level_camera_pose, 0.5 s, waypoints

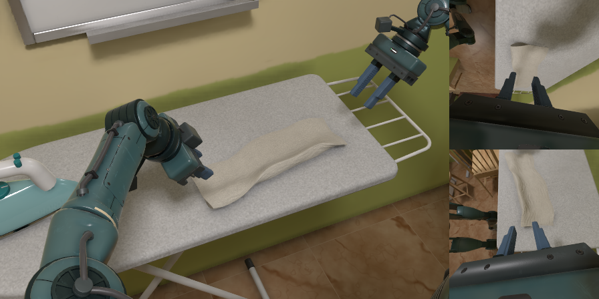R 279 619 740, -57 77 -30, -47 -1 88, 34. L -54 617 554, 40 83 38, -48 -17 86, 34. Camera 1621, -1 72 69, 100 2 0
R570655435443577470453499588034 L486654388540583538452483586034

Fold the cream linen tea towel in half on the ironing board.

done
